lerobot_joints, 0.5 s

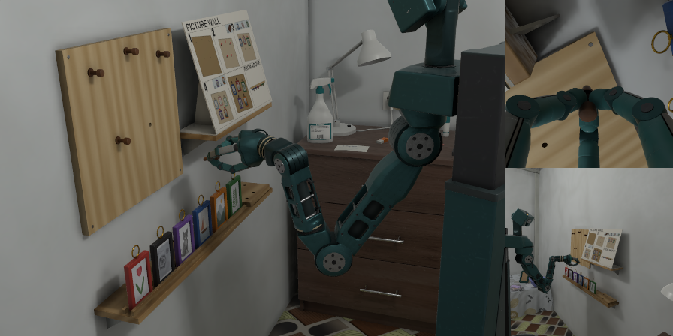R joints -44 27 139 -54 -75 -117, 518 241 1014, 87 39 -31, -50 67 -55, 4, tips 0 -12 152, 8 5 152, -8 5 152. Torso joints 455. Base. Camera -629 1132 1473, 71 -63 -32, -67 -74 -4
{"j1.pos": -44.3, "j2.pos": 26.9, "j3.pos": 139.0, "j4.pos": -54.0, "j5.pos": -74.6, "j6.pos": -117.3, "grip.pos": 3, "thumb_x.pos": 0.0, "thumb_y.pos": -11.7, "thumb_z.pos": 151.5, "index_x.pos": 8.1, "index_y.pos": 4.7, "index_z.pos": 151.7, "middle_x.pos": -8.3, "middle_y.pos": 4.8, "middle_z.pos": 151.6, "t1.pos": 454.5, "forward.pos": 0.0, "left.pos": 0.0, "turn_left.pos": 0.0}

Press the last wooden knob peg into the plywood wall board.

{"j1.pos": -54.2, "j2.pos": 37.9, "j3.pos": 124.0, "j4.pos": -68.8, "j5.pos": -66.3, "j6.pos": -99.2, "grip.pos": 0, "thumb_x.pos": 0.0, "thumb_y.pos": -4.4, "thumb_z.pos": 147.7, "index_x.pos": -1.1, "index_y.pos": -0.4, "index_z.pos": 146.5, "middle_x.pos": 1.9, "middle_y.pos": -0.3, "middle_z.pos": 145.6, "t1.pos": 454.5, "forward.pos": 0.0, "left.pos": 0.0, "turn_left.pos": 0.0}
